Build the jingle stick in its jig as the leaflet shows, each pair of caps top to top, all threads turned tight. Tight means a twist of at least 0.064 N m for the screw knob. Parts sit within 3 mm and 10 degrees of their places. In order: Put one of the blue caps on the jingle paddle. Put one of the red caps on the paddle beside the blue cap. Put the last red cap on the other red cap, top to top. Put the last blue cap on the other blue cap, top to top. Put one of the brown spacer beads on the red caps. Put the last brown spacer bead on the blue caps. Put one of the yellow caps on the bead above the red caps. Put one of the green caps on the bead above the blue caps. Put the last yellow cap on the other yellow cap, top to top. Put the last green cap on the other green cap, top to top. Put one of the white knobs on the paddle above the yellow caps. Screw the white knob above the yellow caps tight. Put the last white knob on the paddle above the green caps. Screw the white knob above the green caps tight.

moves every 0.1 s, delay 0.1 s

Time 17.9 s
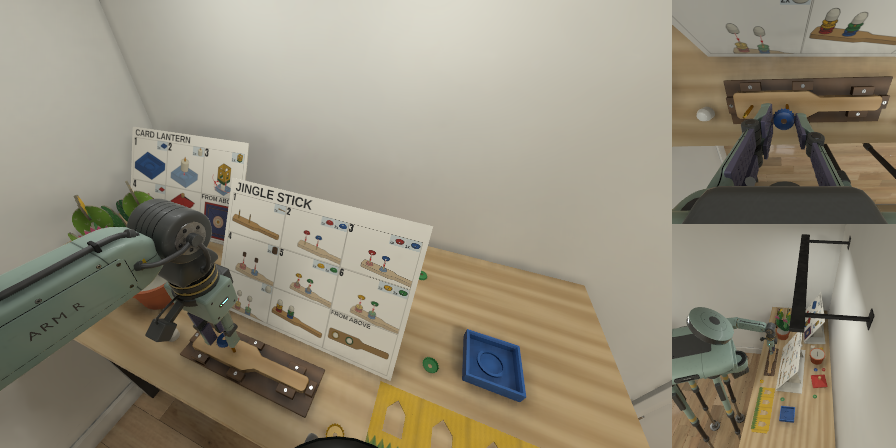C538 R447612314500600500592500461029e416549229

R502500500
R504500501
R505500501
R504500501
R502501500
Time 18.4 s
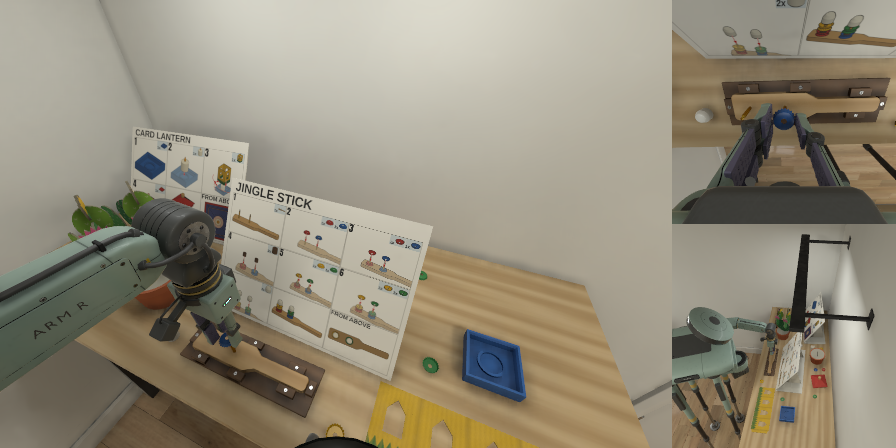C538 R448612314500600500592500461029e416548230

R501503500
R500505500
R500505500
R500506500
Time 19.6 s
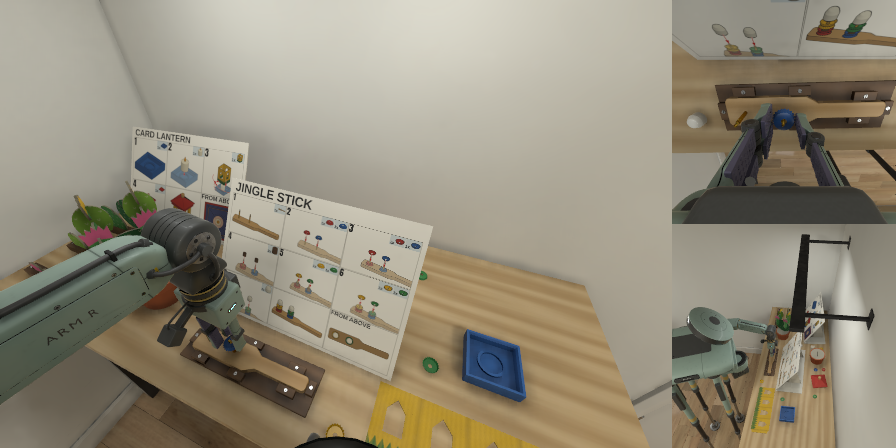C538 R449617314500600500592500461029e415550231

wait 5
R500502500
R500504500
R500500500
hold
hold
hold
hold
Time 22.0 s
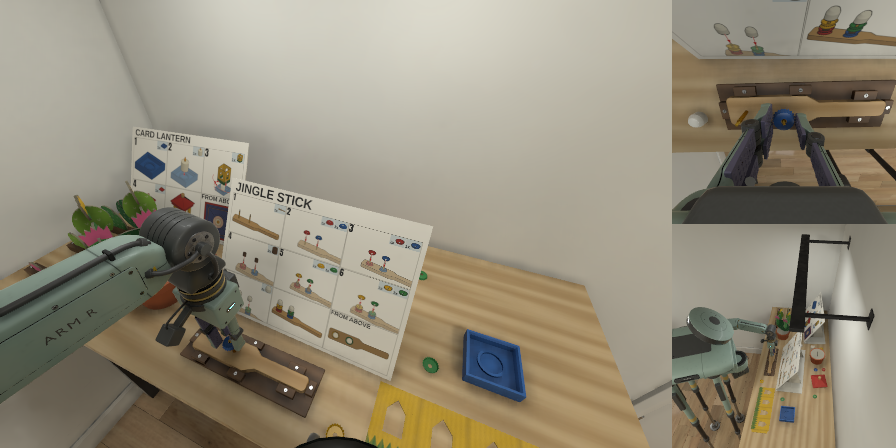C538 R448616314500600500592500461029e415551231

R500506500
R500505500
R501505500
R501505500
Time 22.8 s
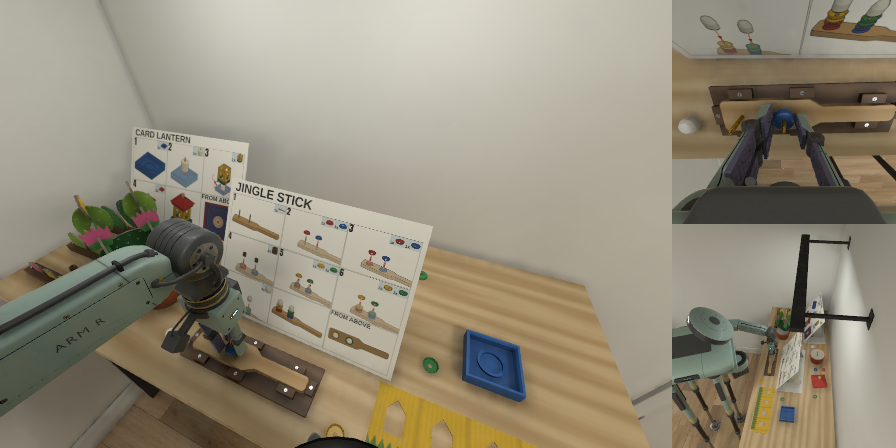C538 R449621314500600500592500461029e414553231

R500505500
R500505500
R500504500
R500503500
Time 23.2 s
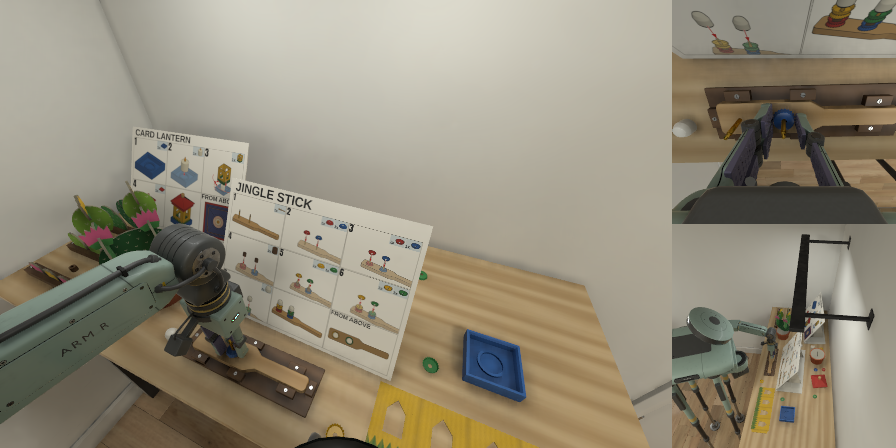C538 R449624314500600500592500461029e414554231

R500502500500500500513
hold
R500500500
hold
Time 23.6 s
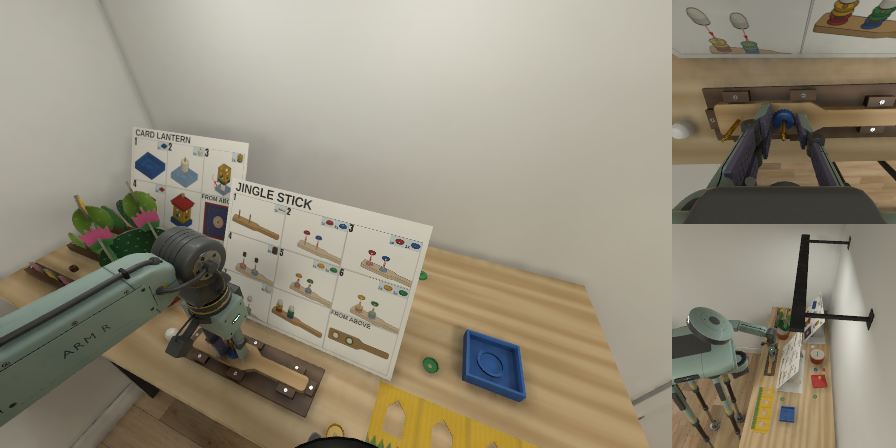C538 R449624314500600500592500461032e414555231

hold
hold
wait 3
R500498500
R500490500
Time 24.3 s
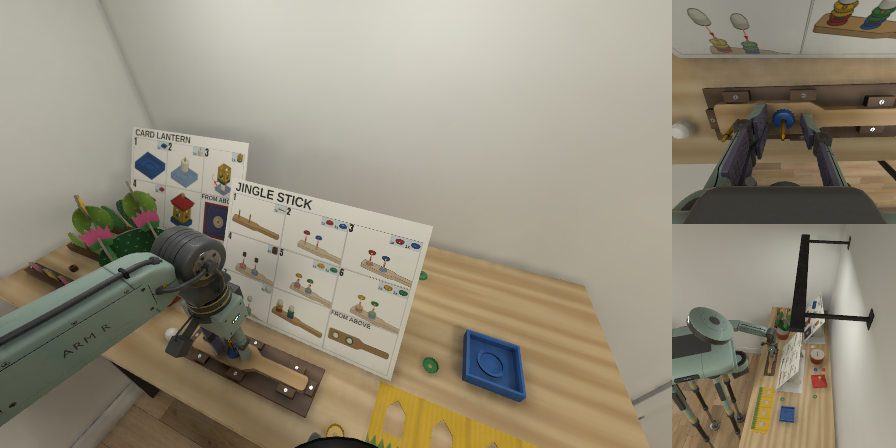C538 R449624314500600500592500461042e414555231

R500480501501500500503
R501469502504501503500
R503462506507502505500e507482493
R509458515509504506500e506481504
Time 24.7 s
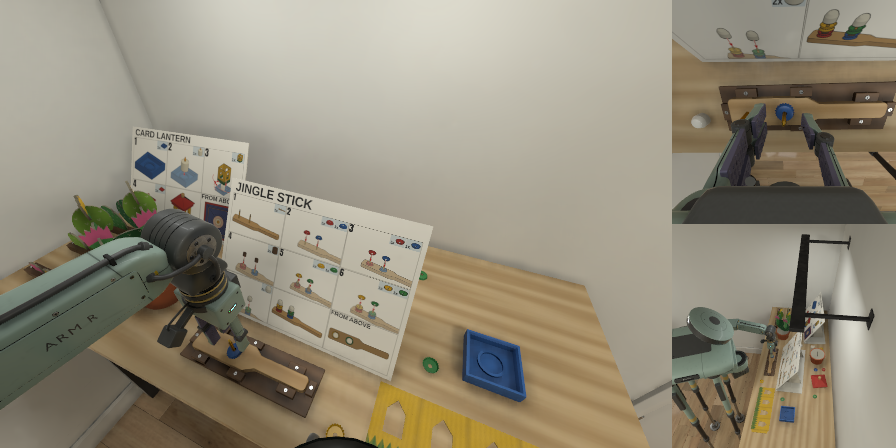C538 R449614315497600504592504460045e415552230

R515457525509505506500e498494519
R518458530509506505500e497497528
R520458532510506504500e502489529
R520459532510506504500e501492531
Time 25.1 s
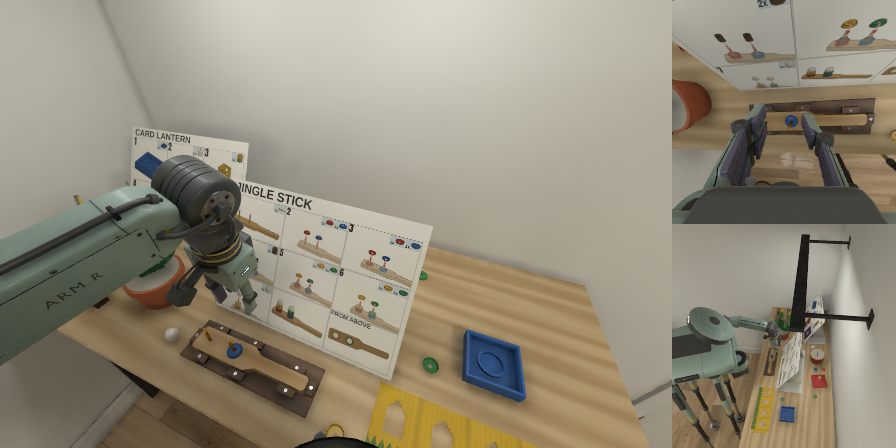C538 R456593327489598519587519454045e416545238

R520460533510506503500e500498536
R520461534511506503500
R521461535512506503500
R522460534513506503500e504498533
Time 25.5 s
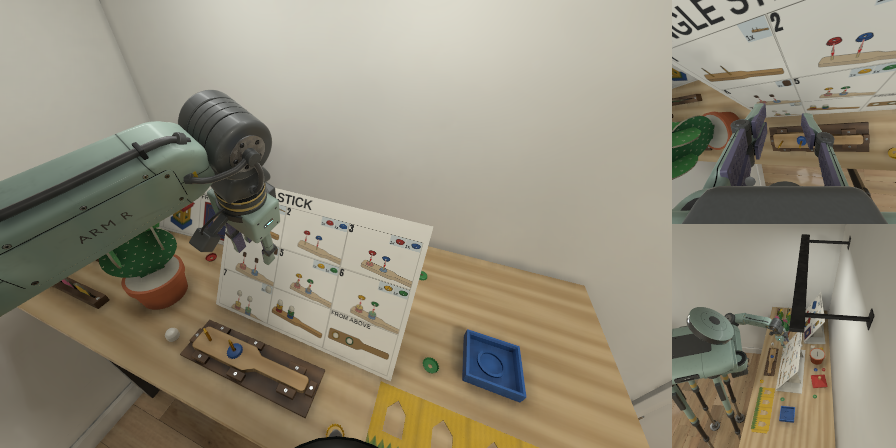C538 R464577341487593535582530451045e417542252

R521460535514506503500e504500533
R521461535515506502500e506497528
R521460535516506503500e506501531
R521461534516506503500e507502530
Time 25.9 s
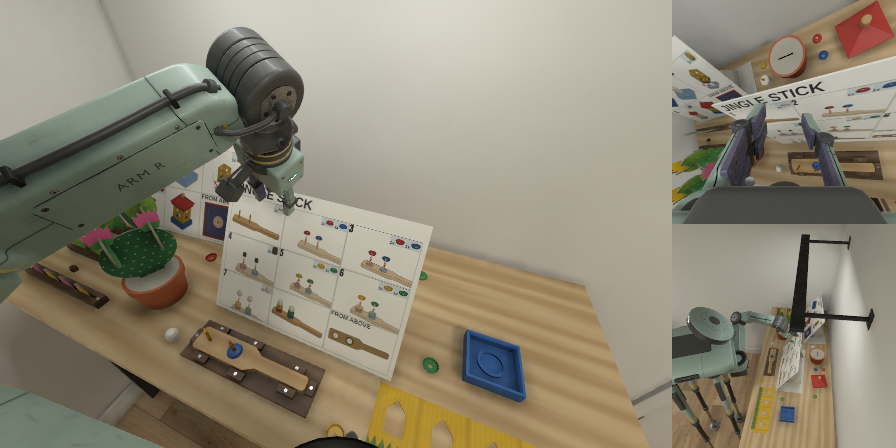C538 R472562354487584552576542451045e418541262

R522462536516506502500e509499528
R522463536514506501500e511502533
R523464537511506501500e514501536
R524469540508506500500e518502541
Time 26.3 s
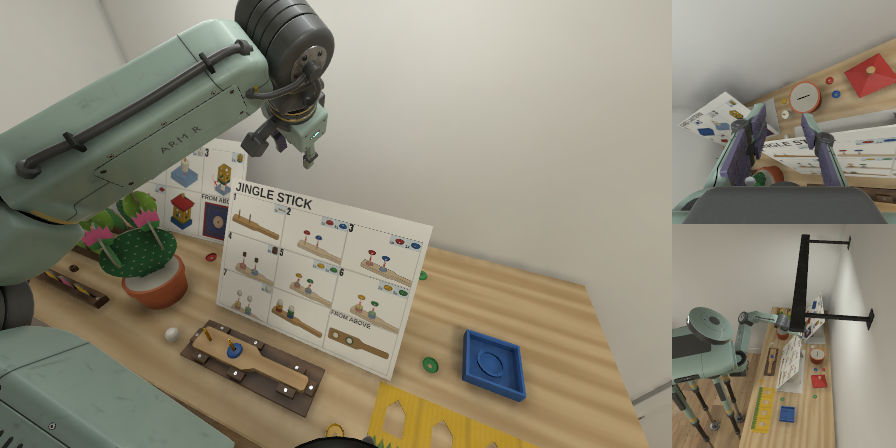C538 R481545369490572569571554454045e422541276

R526474541506505500500e522502543
R527483542503505499500
R528494543499506499500
R526510541495506500500
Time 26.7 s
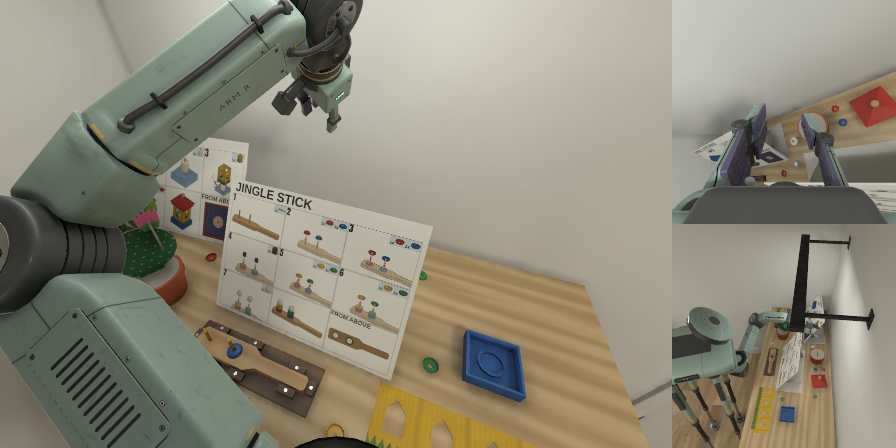C538 R493536389497568573567555451045e434541297

R523527536491506501500
R518540529488505502500e521508526
R514549522485505502500e519511524
R510554515483505502500e517513522
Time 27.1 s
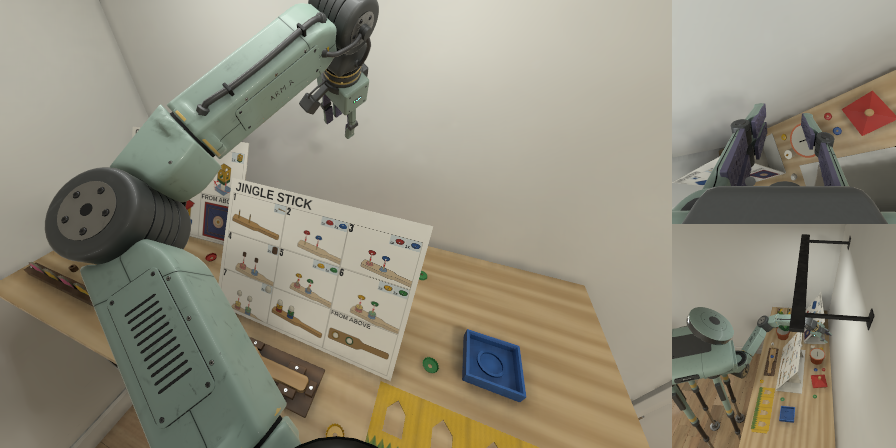C538 R501547401500578563563549439045e442542307

R507556511482505503500
R505555507482505503500
R505555504482505503500e515518518
R503556502482505502500e514514515
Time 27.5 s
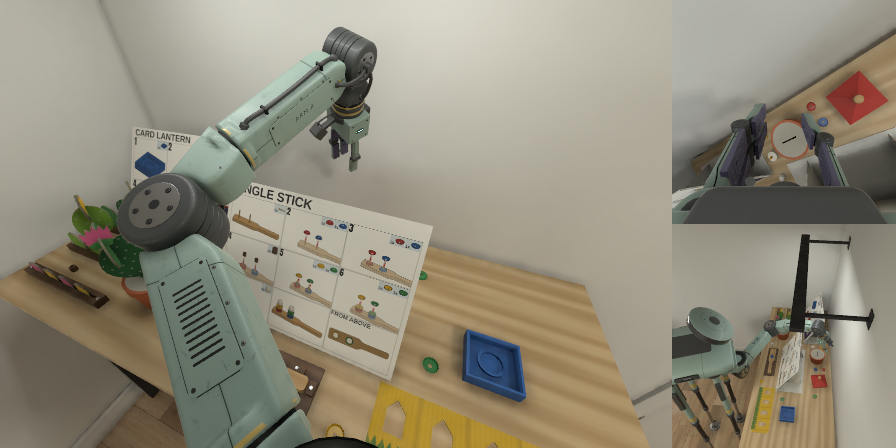C538 R504574406501593537555530422045e451551318

R501553501483505502500e515515515
R501547500482506502500e519516516
R501538499482506502500
R500525499485504501500
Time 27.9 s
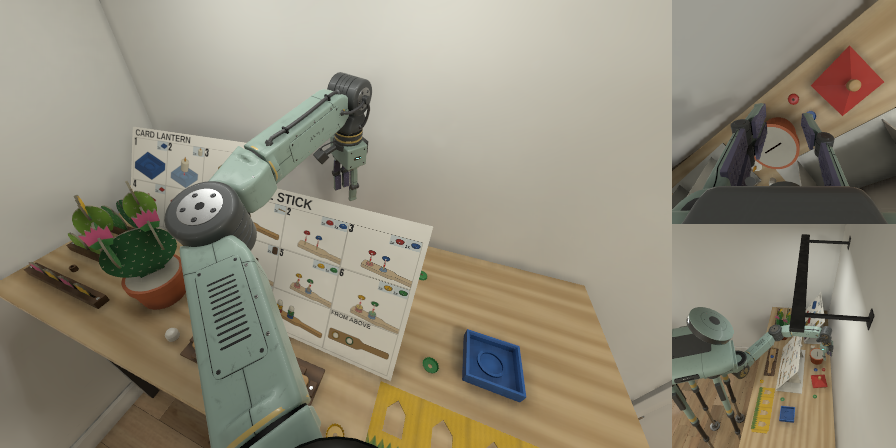C538 R504592406501599514549512413045e456556323

R500516499488503501500
R500507499
R500503500
R499501500500500501500
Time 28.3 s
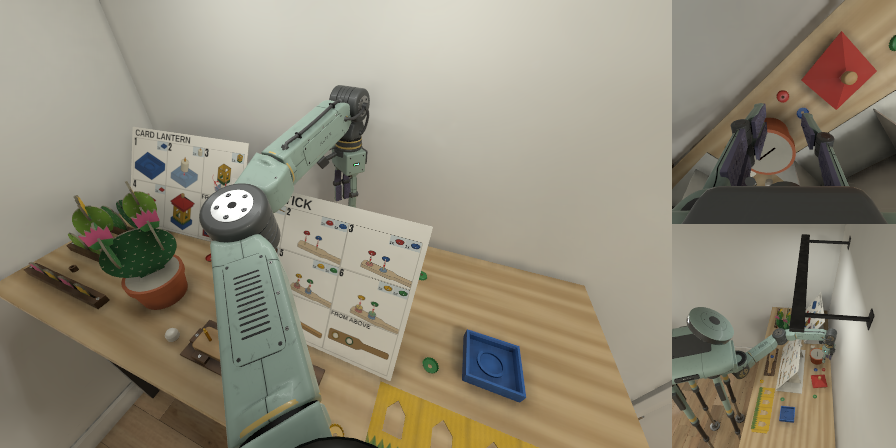C538 R504598405500600500545500411045e464560328

hold
R500500500500500500500
hold
hold
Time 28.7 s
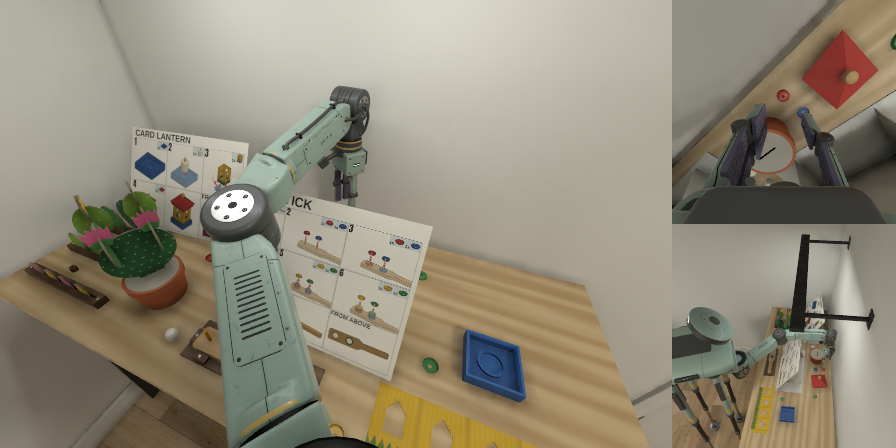C538 R504598405500600500545500411045e464560328

Re500488497
R501500500e501477494
Re503471493
Re505473493
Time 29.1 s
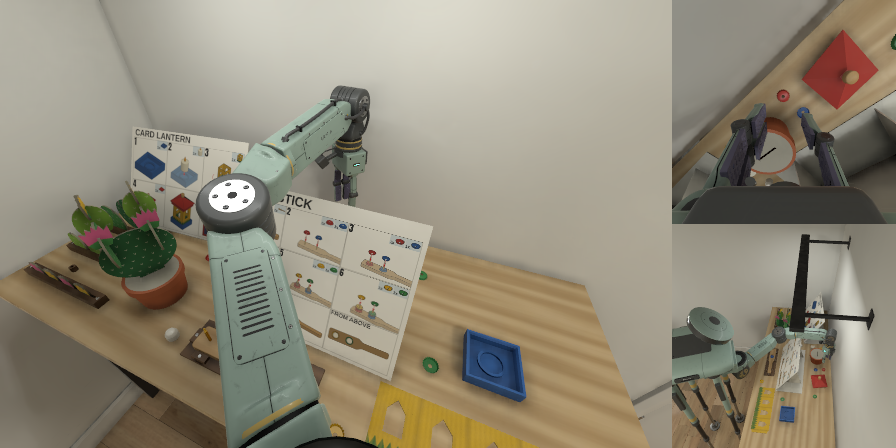C538 R504598405500600500545500411045e464555327

Re507473493
Re509474493
Re510475493
Re512477494
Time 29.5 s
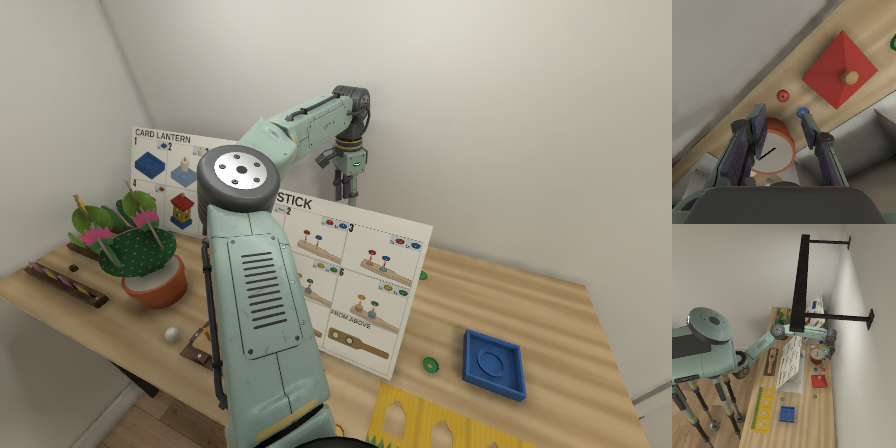C538 R504598405500600500545500411045e468541323

Re513479494
Re513482495
hold
hold
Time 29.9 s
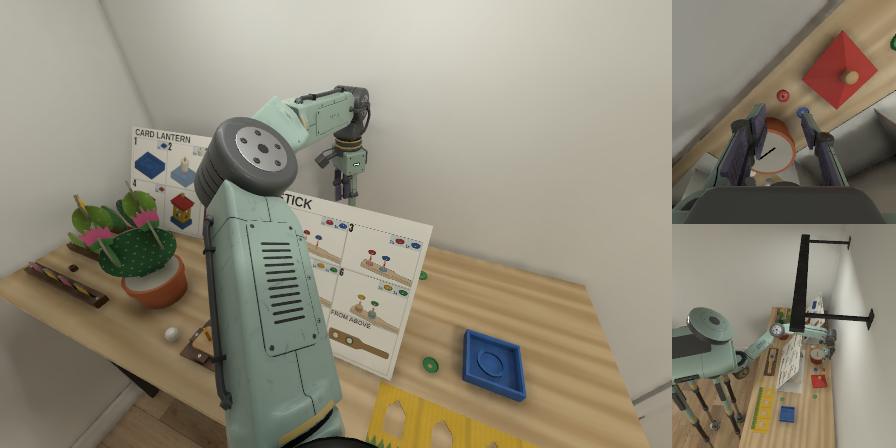C538 R504598405500600500545500411045e472535321

hold
R500516500
R500532500e487520507
R499540500e482529509
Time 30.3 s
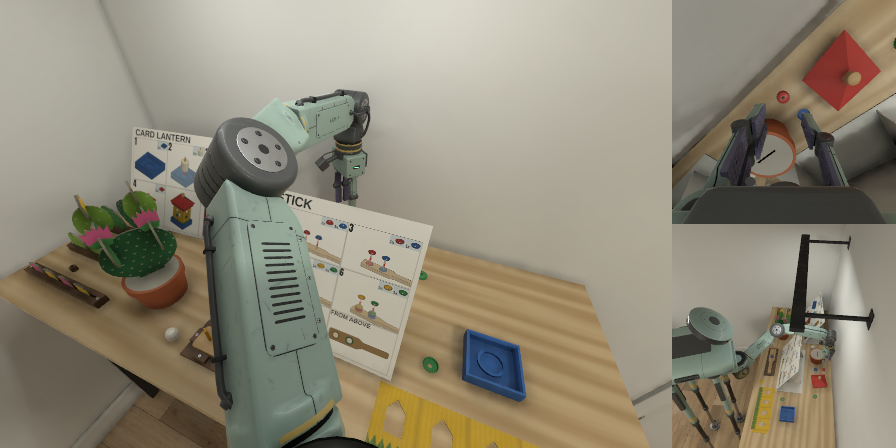C538 R504602405500600500545500411045e472535321

R500539500e482531508
R500538500e485531508
R500535500e489526506
R499524500e494517504
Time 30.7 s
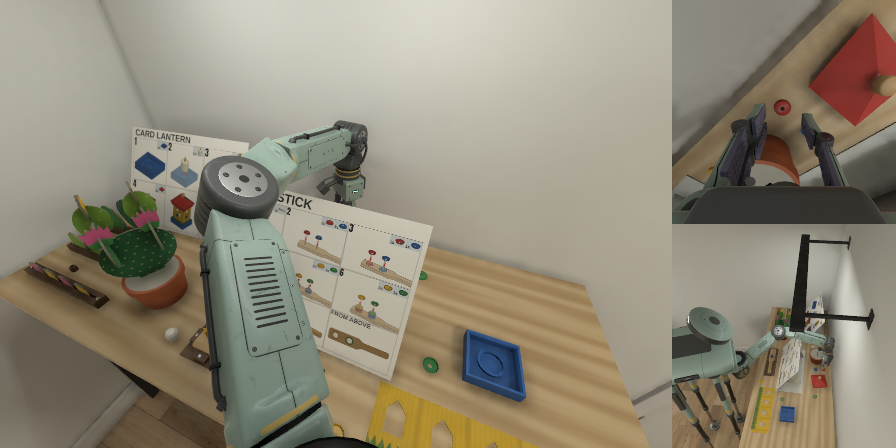C538 R504619405500600500545500411045e465547325

R500511500
hold
hold
hold
R501500500e506489499
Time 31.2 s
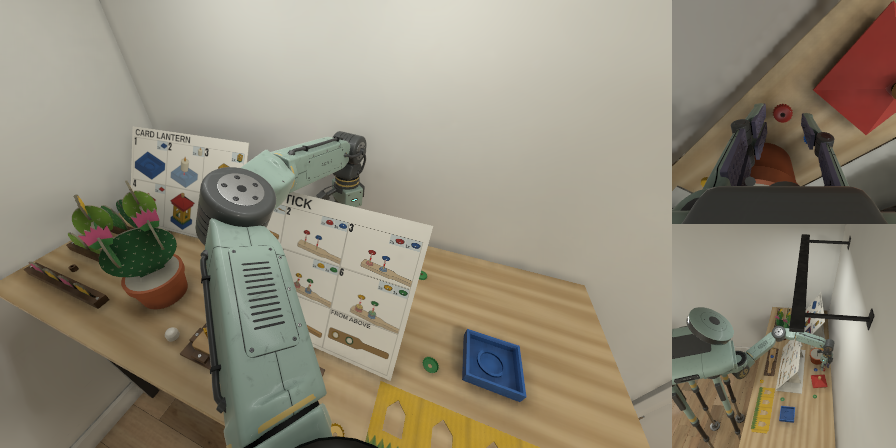C538 R504623405500600500545500411045e463552325

Re512479498
Re515476497
Re515479497
Re517480497
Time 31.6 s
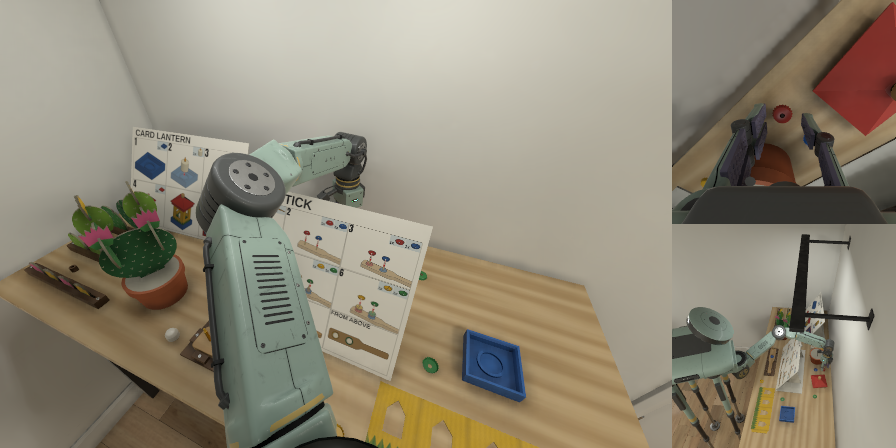C538 R504623406500600500545500411045e467545325

Re518481497
Re519483497
Re517486498
hold
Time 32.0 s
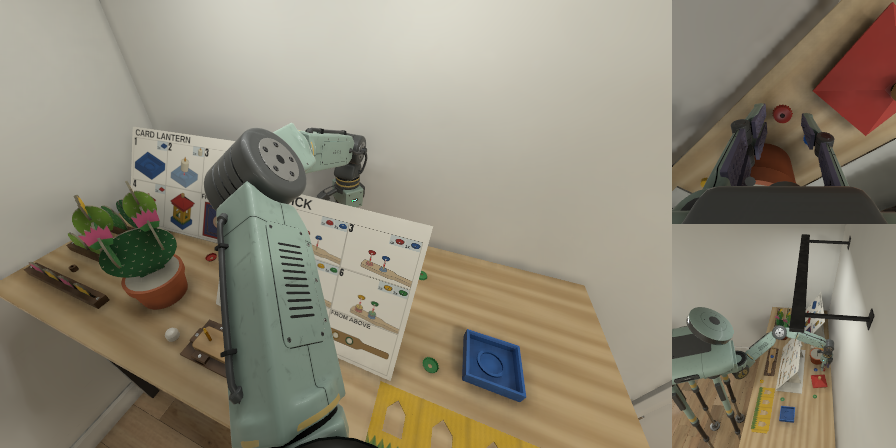C538 R504623405500600500545500411045e475537324

hold
hold
R499505499
R498510499500500500497
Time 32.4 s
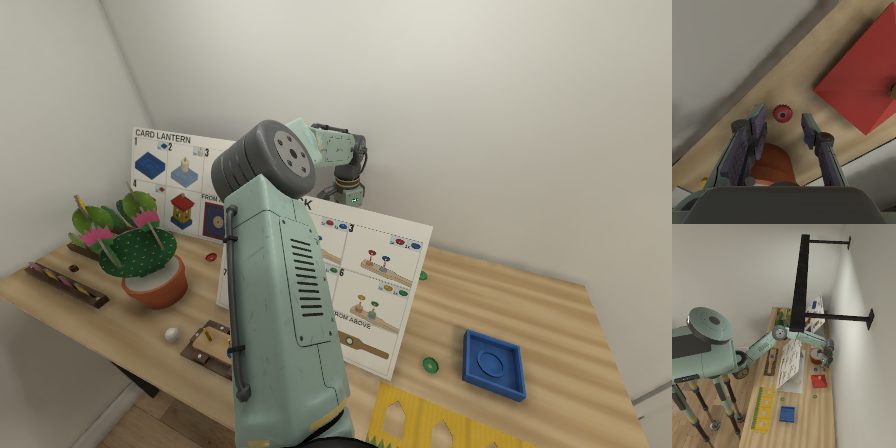C538 R504623405500600500545500411045e477536323

R497513500e494509503
R498512500e493510503
R499509500e494508502
R500505500e495506502
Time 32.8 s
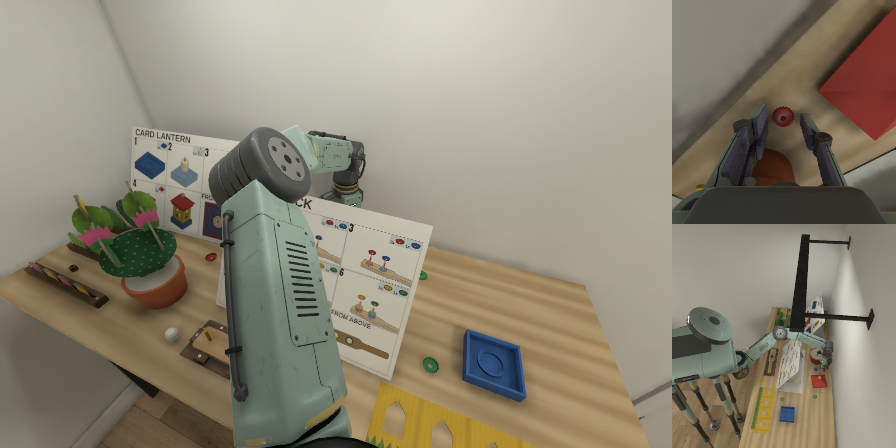C538 R504628405500600500545500411042e475538324

R500502500
hold
hold
R500500500500500500482
hold
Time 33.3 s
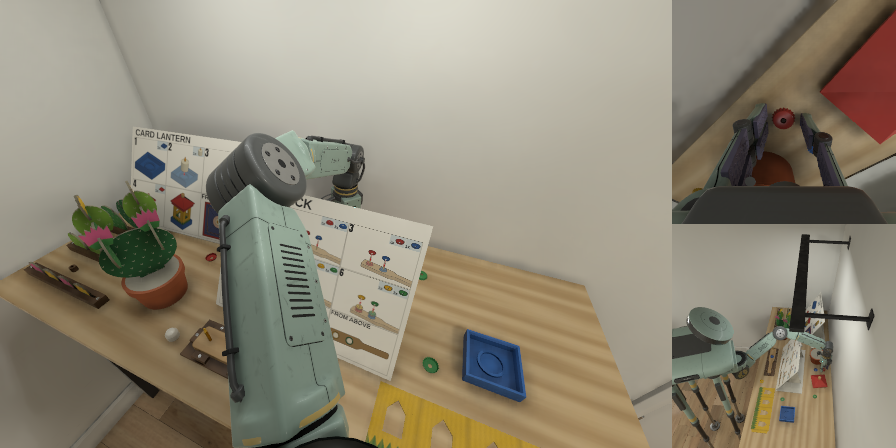C538 R503629405500600500545500411042e474540325

hold
hold
hold
hold
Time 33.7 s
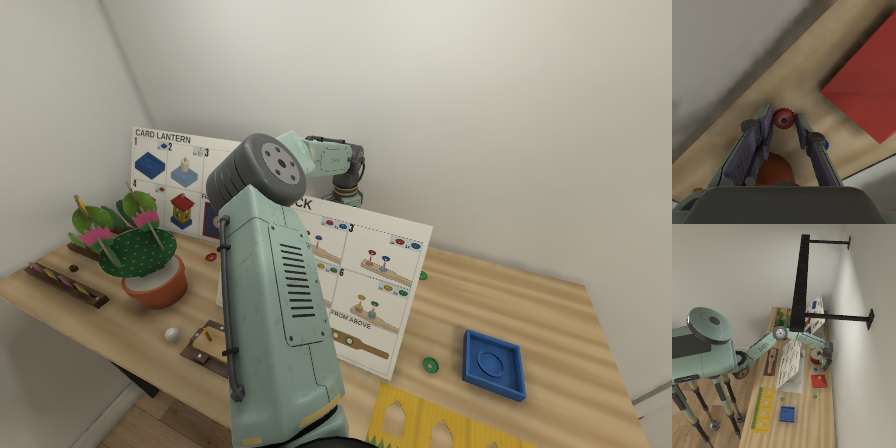C538 R503629405500600500545500411030e474540325

R500499500
R500491500504499500490e492492493
R500479500509498499500e484483485
R499463500514496499500e475477477
R499453500517495498500e465481473
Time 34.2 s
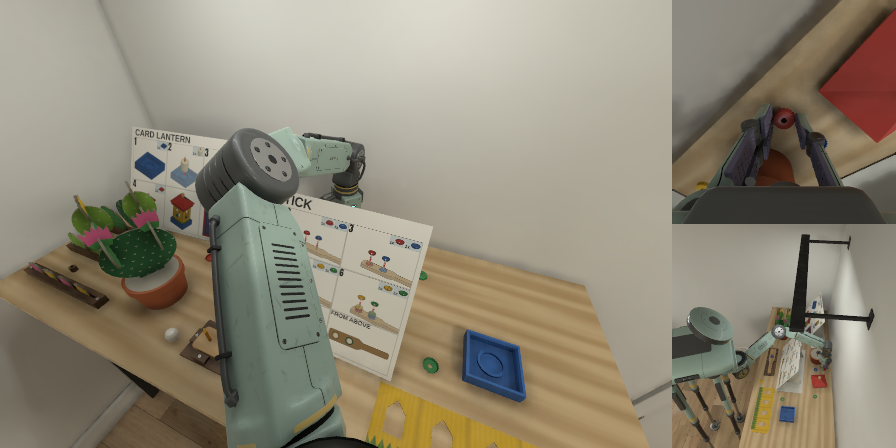C538 R503625405500600506547505412030e471537322

R498447500518495498500e461488472
R497445499518495498500e462494473
R496443498518494497500e465495472
R495445496517494497500e469497474
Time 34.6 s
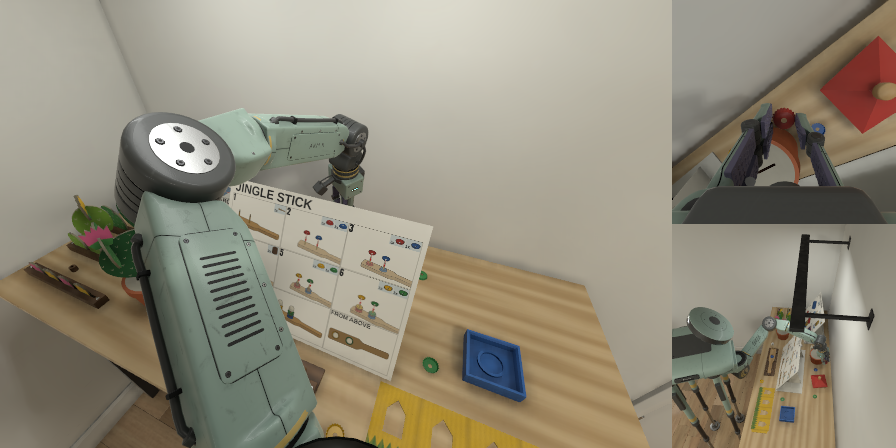C538 R503600405501594535554529421029e452530307

R493445493516495497500e471501475
R491445491515495498500e472507479
R488447488511495498500e474512484
R485450485507495498500e478515489
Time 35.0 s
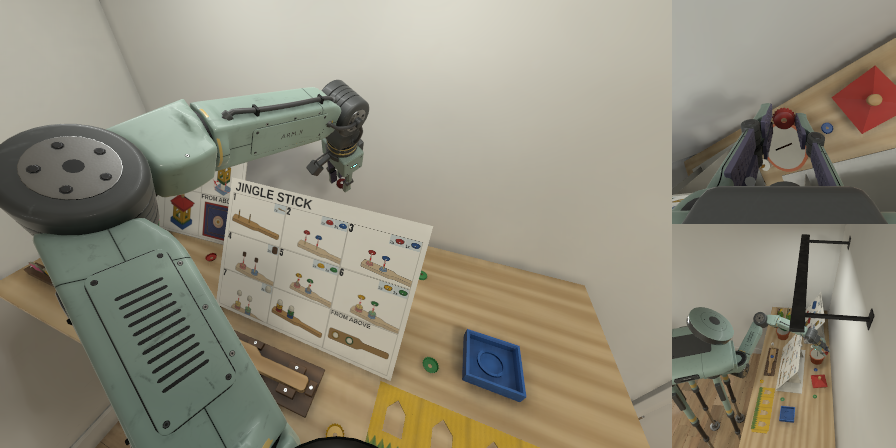C538 R500580402500584554560543433029e443530299

R481454480503495499500e481518493
R478459475501495500500e483520496
R473466469499494500500e483523496
R469476464498494500500e482524494
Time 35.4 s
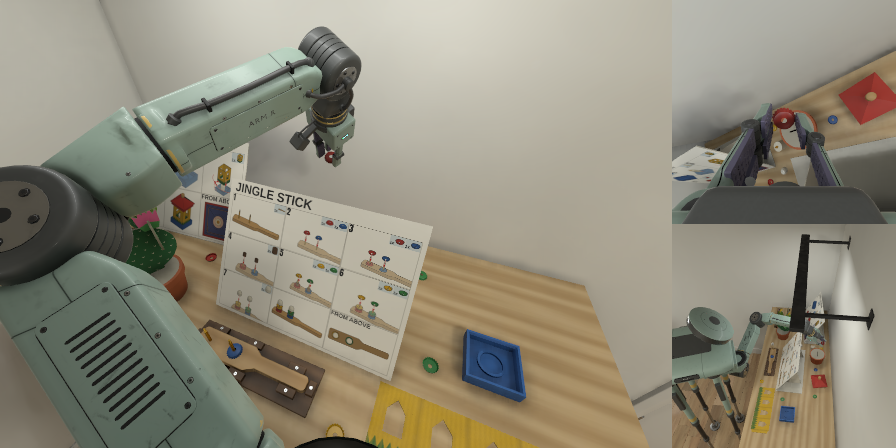C538 R493559394498580561566547441029e434537294

R465487459497493501500e480517483
R464498458496493502500e480507473
R464507458495494502500e480504466
R465514458493494501500e480502460
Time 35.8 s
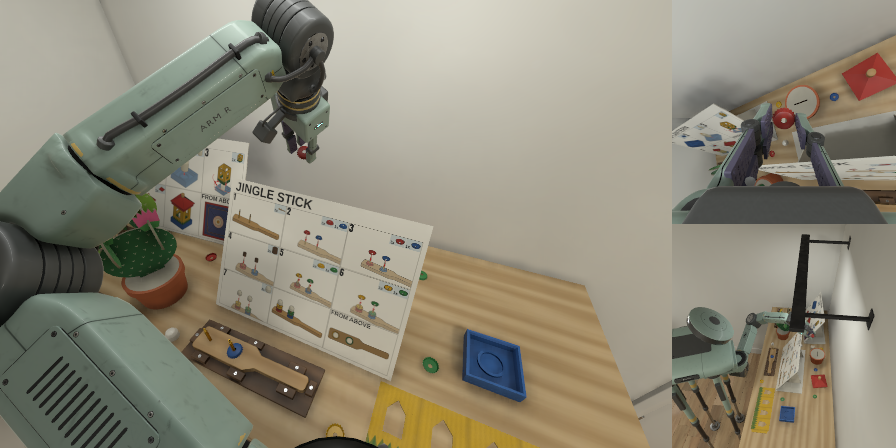C538 R479552377491580559571547447029e426544287

R466521459491494501500e483504463
R467524459489494500500e485508467
R467527459487494499500e486512470
R467529459486494499500e489506465
